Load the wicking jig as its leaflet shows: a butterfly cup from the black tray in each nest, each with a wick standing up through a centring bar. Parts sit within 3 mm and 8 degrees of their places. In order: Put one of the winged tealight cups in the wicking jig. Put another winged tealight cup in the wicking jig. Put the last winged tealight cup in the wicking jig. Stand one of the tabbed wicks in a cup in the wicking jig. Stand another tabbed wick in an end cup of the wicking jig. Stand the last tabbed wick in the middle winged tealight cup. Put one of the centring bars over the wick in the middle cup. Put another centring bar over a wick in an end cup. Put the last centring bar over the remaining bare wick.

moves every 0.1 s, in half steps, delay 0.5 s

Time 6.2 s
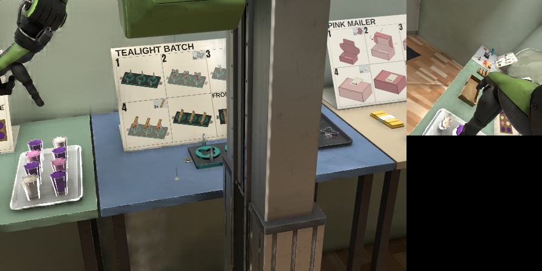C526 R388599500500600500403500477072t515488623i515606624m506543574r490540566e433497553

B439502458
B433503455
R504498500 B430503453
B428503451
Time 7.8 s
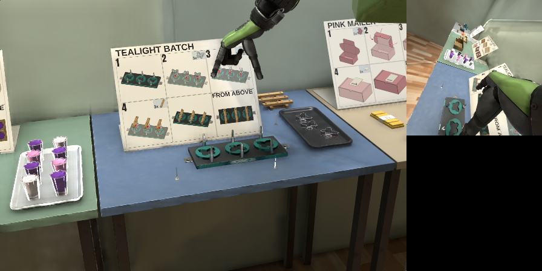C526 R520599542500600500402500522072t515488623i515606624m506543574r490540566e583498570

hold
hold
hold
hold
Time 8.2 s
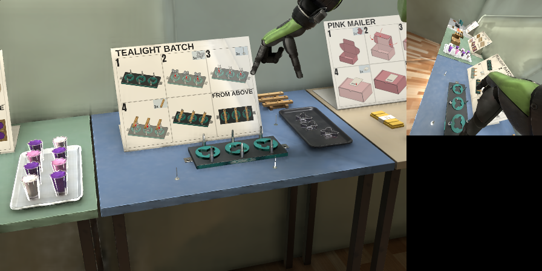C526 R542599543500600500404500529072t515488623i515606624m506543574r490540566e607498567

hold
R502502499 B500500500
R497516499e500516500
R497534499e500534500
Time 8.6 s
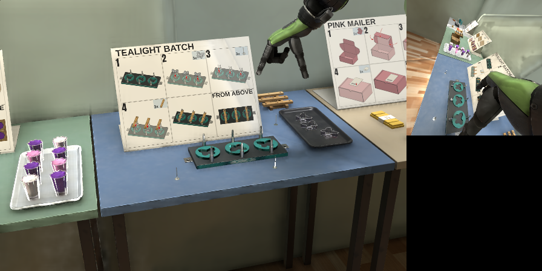C526 R543599543500600500404500529072t515488623i515606624m506543574r490540566e609498566

R498548501e500544500
R500552500e500546500
R499552498e500546500
R498544497e500546500
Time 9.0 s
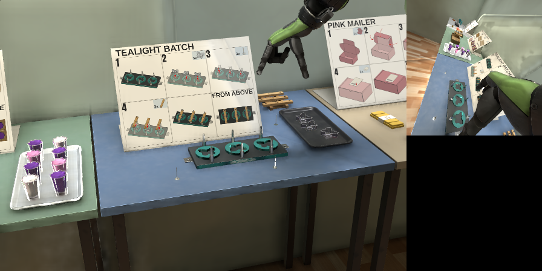C526 R544599543500600500404500529072t515488623i515606624m506543574r490540566e609499566

R498528497e500530500
hold
hold
hold
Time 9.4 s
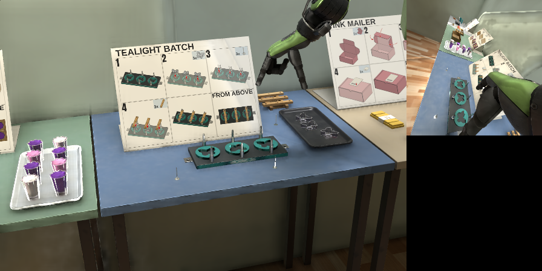C526 R544609543500600500404500529072t515488623i515606624m506543574r490540566e609509566

hold
hold
hold
hold
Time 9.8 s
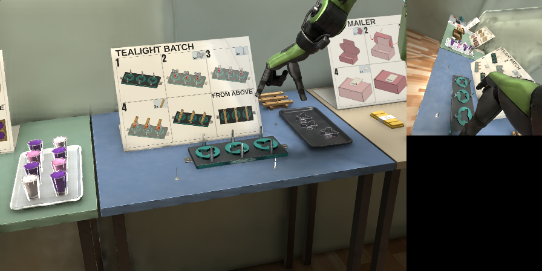C526 R544614543500600500404500529072t515488623i515606624m506543574r490540566e609512566

hold
R505504509504500500500t500508502i500492502
R513508518511500498500t500512502i500489502
R522512529518500494500t500511501i500487501
R529516538523498491500t500510500i500489500
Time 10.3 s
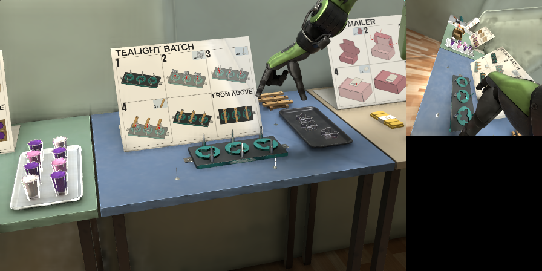C526 R544614543500600500404500529072t515488623i515606624m506543574r490540566e609512566

R536522551528496488500t500509499i500490499
R543526558530494485500t500510500i500489500
R545528562531488482500t500511500i500488500
R544528560530484480500t500511500i500495500
R541528559527480479500t500508500i500495500
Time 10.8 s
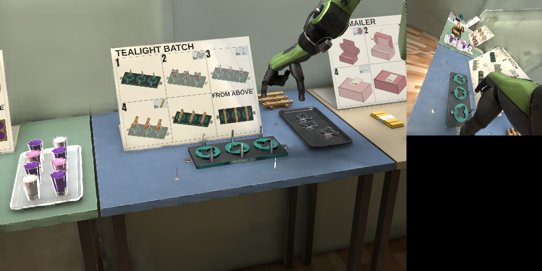C526 R547616548502600509404500529052t515500625i515592626m506543574r490540566e613515566

R538528557523476480500t500501499i500495499r500500499
R534532554518472480500t499500500i500498500r500500499
R533534553515470482500t500501500i500498500
R534538550510466485500t500507499i500495499m500500499r500500499
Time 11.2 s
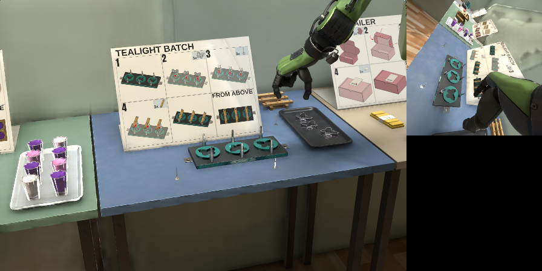C526 R555620559511596528403504525035t515511625i515579626m506543574r490540566e619520565

R534542550506464490500t500502500i500499500m500500501r500500501
R535548544502464496500i500502500m500500501
R536550537498466504500
R534548527495470512500
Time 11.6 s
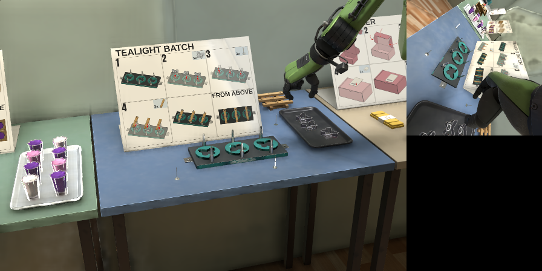C526 R563626571518587545402515510026t515517624i515573625m506543574r490540566e625525563

R530544515494476517500
R521538504497484518500
R512532497500490516500
R505524497503496512500
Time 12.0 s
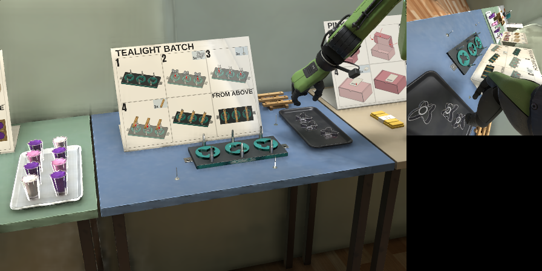C526 R570635582512584554404523486023t515520624i516573625m506543574r490540566e633531560

R501518497502500508500
R499510498502500503500
hold
hold
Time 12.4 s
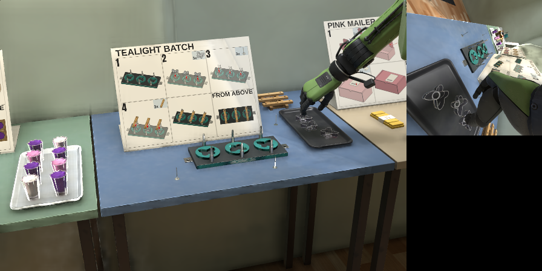C526 R576645586492585551406511468024t515520624i516574625m506543575r490540566e645546550

hold
hold
hold
hold
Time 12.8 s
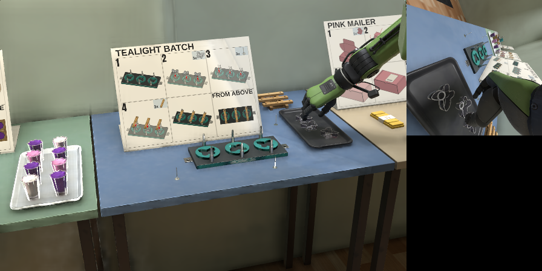C526 R576648585487584553406506467024t515520624i516574625m506543575r490540566e646550547

R498504501502500503500
R497510502505498504500
R496518500507498508500
R497524499508498509500
R499524498507500508500
R499520498505502504500
R499514498502502503500
R500510500502500503500
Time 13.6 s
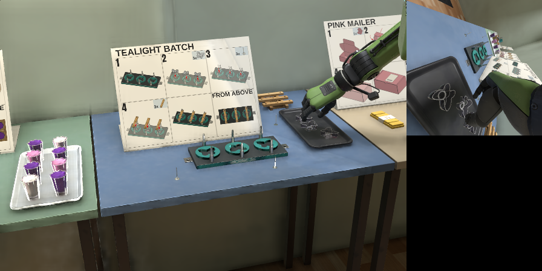C526 R576650585485583554406505466024t515520624i516574625m506543575r490540566e647554544

R500506500
hold
hold
hold
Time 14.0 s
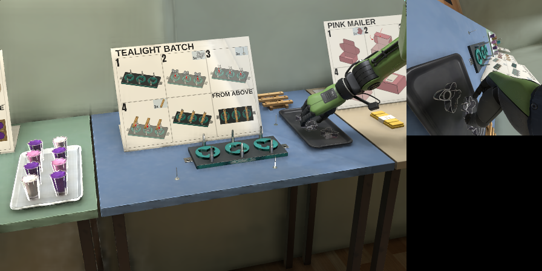C526 R575654585481580558406502467024t515520624i516574625m506543575r490540566e647560540

Rt500505500i499493500
Ri499490500
Rt500505500i500494500
Rt500504500i500496500
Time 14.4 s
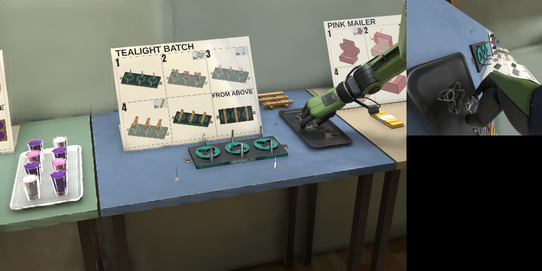C526 R575655585480579558406501467024t515520624i516574625m506543575r490540566e647562539

Ri501497499m500500499r500500499
Rt501504499m500500497r500500497
Rt501505499i501494499
Rm500500497r500500497
Rt500505499i500495499m500500497
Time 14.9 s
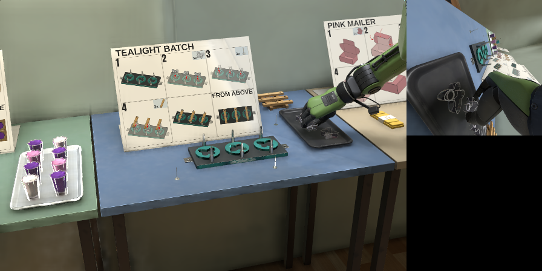C526 R575655585480579558406501467017t515524625i515568625m506543574r490540566e647562539

Rr500501498
hold
hold
R500490500498500497500
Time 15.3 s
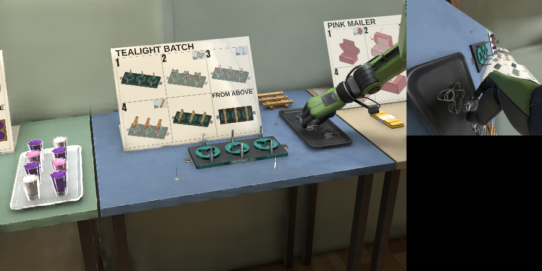C526 R575655585480579558406501467016t515525624i515567625m506543572r490540564e647562539

R498480501497498495500
R494474501497496495500
R489472502500492496500
R478464499505486493500
R465456495509480492500
R445448481511474496500
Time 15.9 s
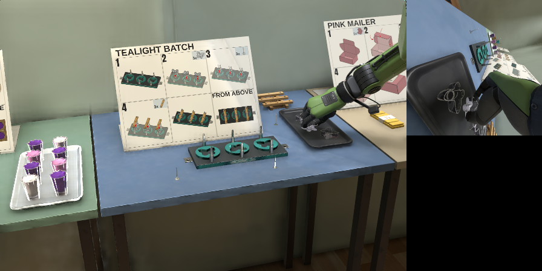C526 R575654585481580558406502466016t515525624i515567625m506543569r490541561e647560541

R430446467513474499500
R421454451511484507500
R416464443507498517500
R414476439502512524500
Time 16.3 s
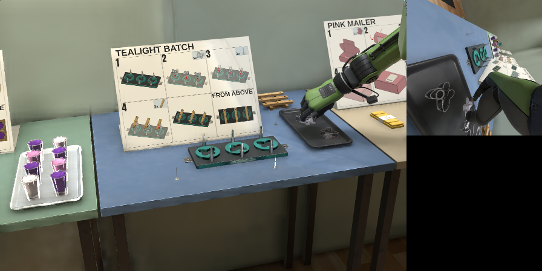C526 R573649586481580557408506461016t515525624i515567625m506543569r490541561e646554545

R411486438499520526500
R407494440498526524500
R400498443496526521500
R396500445496524516500
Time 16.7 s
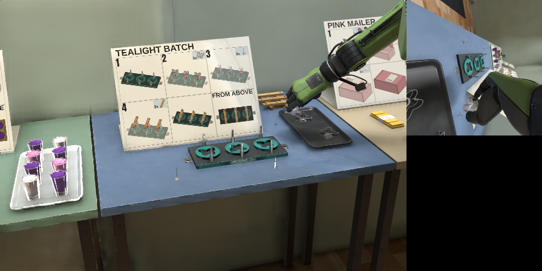C526 R557637578471574560415509448016t515525624i515567625m506543569r490541561e643551549

R395500447493520511500
R396502449494516506500
R397504451494510501500
R400510452493506495500
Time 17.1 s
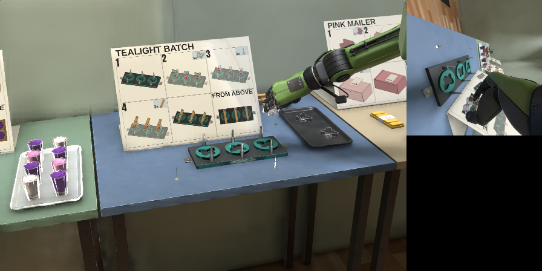C526 R539634566468569565408494462015t515525624i515567625m506543569r490541561e640575532

R405518456492504491500
R421534460491502484500
R441548467492498479500
R466552473493498481500
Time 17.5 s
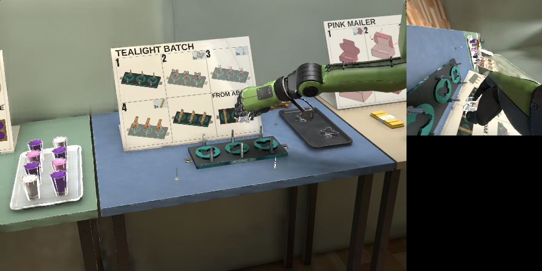C526 R517635556473569567404486475015t515525624i515567625m506543569r490541561e620594513

R484546484495498484500
R497536490
R500524496
R501512497
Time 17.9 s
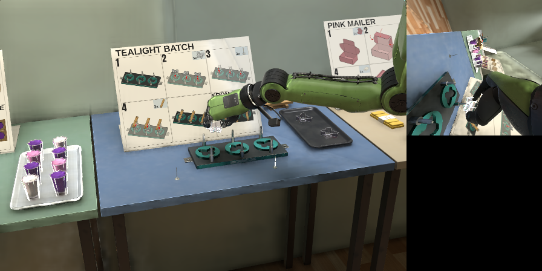C526 R499640548481575563403493478015t515525624i515567625m506543569r490541561e599600503

R499504498500500500500
hold
hold
hold
